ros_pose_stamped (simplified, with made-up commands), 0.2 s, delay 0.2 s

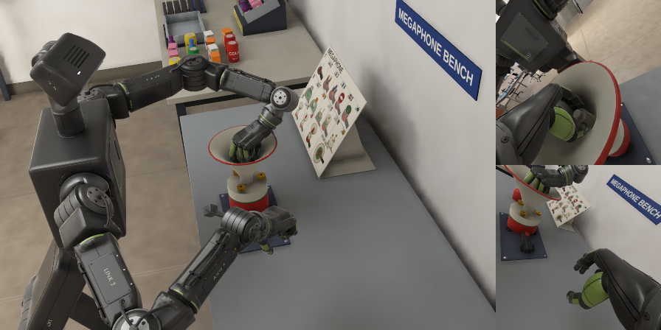R 451 -219 203, 15 15 -98, 69 69 21, 44, tips 15 17 124, 24 76 125, 7 77 125, -10 40 66, -21 39 59. L 435 151 177, -14 -3 -99, 97 20 -14, 26, tips 15 -24 124, 24 -65 126, 6 -65 126, -10 -43 56, -22 -42 51. Base. Camera 288 -1204 1163, 9 80 -59, 98 -18 -8
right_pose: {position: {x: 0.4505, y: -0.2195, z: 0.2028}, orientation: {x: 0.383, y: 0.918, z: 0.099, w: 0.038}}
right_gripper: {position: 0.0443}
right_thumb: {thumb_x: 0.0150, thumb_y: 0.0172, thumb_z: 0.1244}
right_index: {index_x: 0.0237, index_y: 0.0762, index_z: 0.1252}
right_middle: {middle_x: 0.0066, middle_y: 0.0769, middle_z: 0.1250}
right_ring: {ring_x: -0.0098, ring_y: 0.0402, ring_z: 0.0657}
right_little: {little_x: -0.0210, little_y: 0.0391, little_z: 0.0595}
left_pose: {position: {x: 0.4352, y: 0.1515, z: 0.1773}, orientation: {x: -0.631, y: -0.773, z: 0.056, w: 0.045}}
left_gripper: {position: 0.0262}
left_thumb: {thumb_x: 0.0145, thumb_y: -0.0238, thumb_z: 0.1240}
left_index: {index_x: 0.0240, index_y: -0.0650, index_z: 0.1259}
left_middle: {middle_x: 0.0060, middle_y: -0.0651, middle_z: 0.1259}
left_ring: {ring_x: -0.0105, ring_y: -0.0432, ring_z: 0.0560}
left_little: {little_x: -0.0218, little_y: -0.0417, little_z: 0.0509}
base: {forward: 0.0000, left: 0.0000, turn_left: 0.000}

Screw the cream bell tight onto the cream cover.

right_pose: {position: {x: 0.4505, y: -0.2193, z: 0.2028}, orientation: {x: 0.383, y: 0.918, z: 0.098, w: 0.038}}
right_gripper: {position: 0.0446}
right_thumb: {thumb_x: 0.0149, thumb_y: 0.0173, thumb_z: 0.1244}
right_middle: {middle_x: 0.0065, middle_y: 0.0768, middle_z: 0.1250}
right_ring: {ring_x: -0.0099, ring_y: 0.0401, ring_z: 0.0654}
right_little: {little_x: -0.0213, little_y: 0.0391, little_z: 0.0589}
left_pose: {position: {x: 0.4356, y: 0.1521, z: 0.1849}, orientation: {x: -0.420, y: -0.905, z: 0.063, w: 0.029}}
left_gripper: {position: 0.0340}
left_thumb: {thumb_x: 0.0150, thumb_y: -0.0202, thumb_z: 0.1240}
left_index: {index_x: 0.0243, index_y: -0.0693, index_z: 0.1260}
left_middle: {middle_x: 0.0057, middle_y: -0.0693, middle_z: 0.1257}
left_ring: {ring_x: -0.0107, ring_y: -0.0435, ring_z: 0.0559}
left_little: {little_x: -0.0214, little_y: -0.0417, little_z: 0.0509}
